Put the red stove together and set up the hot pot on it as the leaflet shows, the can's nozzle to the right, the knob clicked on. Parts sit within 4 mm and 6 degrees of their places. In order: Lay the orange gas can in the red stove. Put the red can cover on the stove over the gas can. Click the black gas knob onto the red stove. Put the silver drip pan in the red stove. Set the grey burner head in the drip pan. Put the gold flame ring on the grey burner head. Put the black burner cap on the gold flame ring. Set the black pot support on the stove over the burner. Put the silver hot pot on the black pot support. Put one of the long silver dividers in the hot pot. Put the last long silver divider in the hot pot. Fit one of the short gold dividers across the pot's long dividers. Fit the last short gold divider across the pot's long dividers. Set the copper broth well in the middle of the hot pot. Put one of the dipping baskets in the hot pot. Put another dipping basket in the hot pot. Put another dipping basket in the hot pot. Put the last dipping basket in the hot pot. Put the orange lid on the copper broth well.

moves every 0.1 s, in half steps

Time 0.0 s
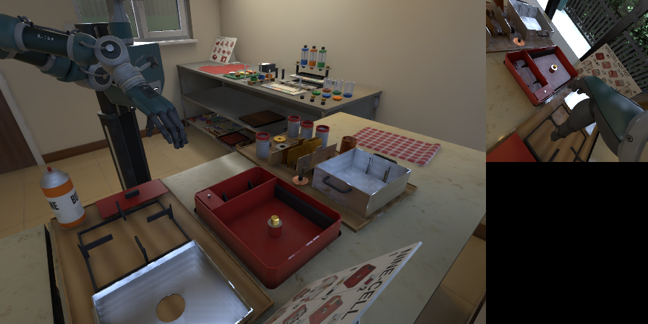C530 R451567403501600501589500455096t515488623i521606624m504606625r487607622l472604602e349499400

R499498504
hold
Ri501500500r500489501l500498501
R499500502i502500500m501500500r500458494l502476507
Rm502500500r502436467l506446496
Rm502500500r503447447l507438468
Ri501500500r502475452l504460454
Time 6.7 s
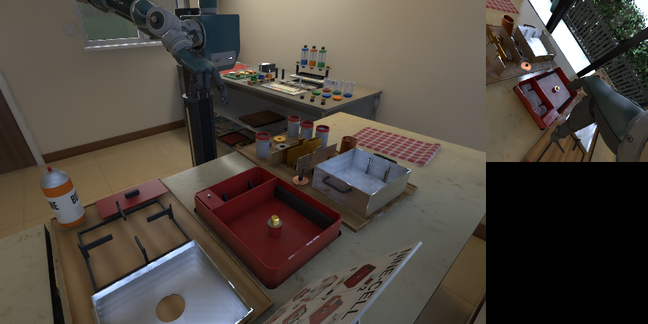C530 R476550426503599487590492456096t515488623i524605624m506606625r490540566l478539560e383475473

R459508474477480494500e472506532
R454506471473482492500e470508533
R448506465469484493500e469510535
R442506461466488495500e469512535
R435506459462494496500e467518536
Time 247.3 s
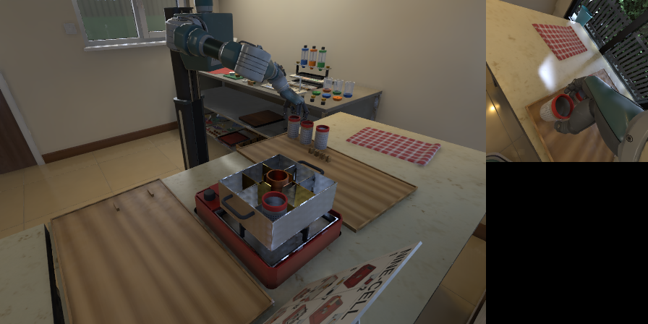C530 R560602530500600500592500462065t515507624i524587625m507587625r490540566l478539560e509532463

hold
Rt500502500i500497500m500497500
Rt500505500i500495500m500495500
hold
Rt500504500i500495500m500495500
Rt500504500i500495500m500495500
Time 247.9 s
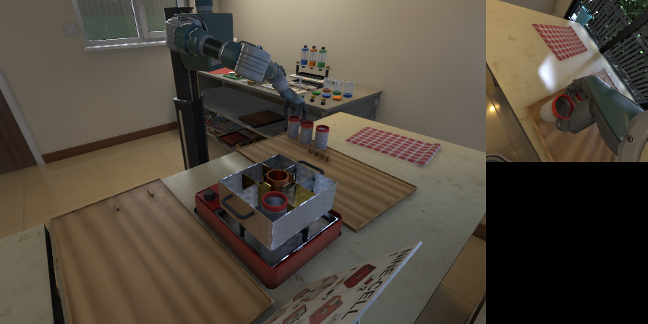C530 R560602530500600500592500462055t515511624i524581625m506581625r490540566l478539560e509532463

Rt500504500i500495500m500495500
Rt500504500i500495500m500495500
Rt500499500i500500499m500495500
Rt500501500i500499500m500499500
Rt501510499i500496500m500497499r500500499l501500498
Rt501521497i499491499m500493498r500500497
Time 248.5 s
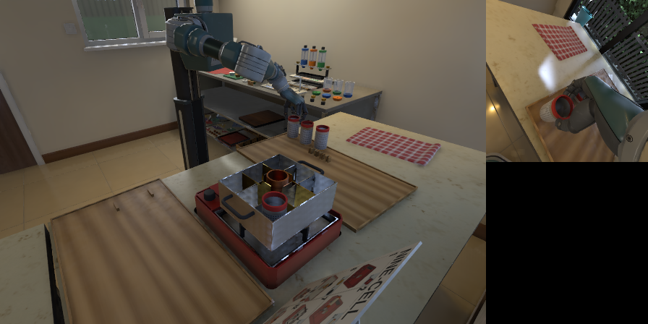C530 R560602530500600500592500462050t515512625i524578625m506577625r490540566l479539560e509532463

Rt502527495i499488498m499489497l501500497
Rt501524495i499487498r500500497
Rt502525495i499485498m500487497r500500497l500500497
hold
Rr500500497l500500498
Rr500500497l500501498
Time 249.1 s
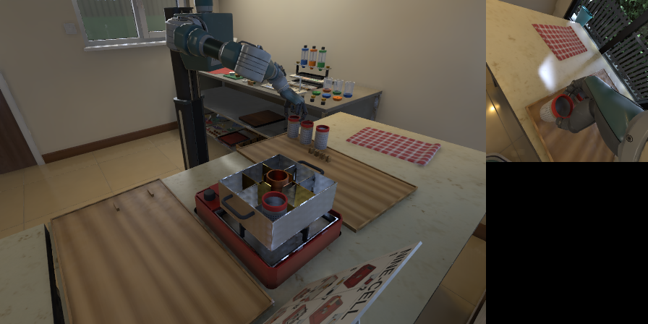C530 R560602530500600500592500462046t515515624i524577626m507576625r490540561l479540555e509532463

R498498501
R499488502r500501497l500501498
R499472502e503478497
R499452502i498486497l500501498e504466495
R499434504e502460492
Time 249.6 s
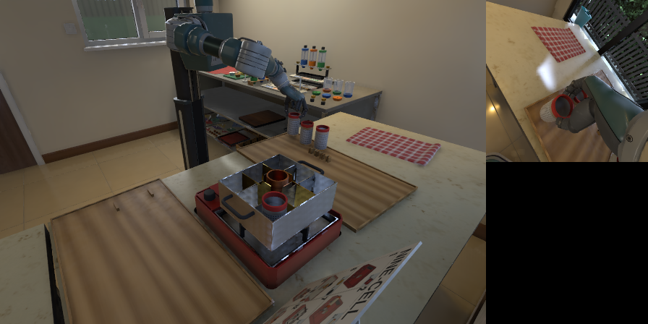C530 R560597530500600500592500462046t515515624i524577626m507576625r491541557l478541552e510528463

R499414502r499501499e501448490
R499402498
R490404476
R480416453
R468444427
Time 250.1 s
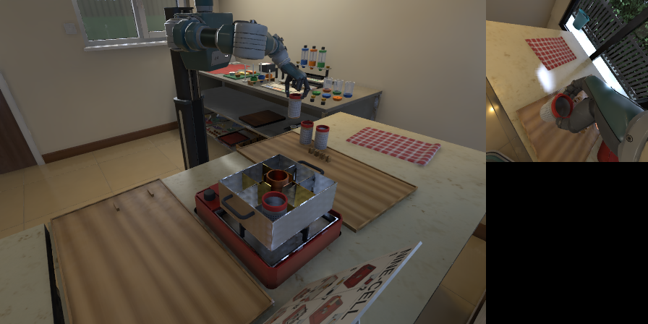C530 R558573524500600500593500462046t515515624i524577625m507576625r490542556l478542551e506515456

R462470413e419474426
R458484403e405480424
R458484403e396486427
R458486405e392490439
R458490405e384494445
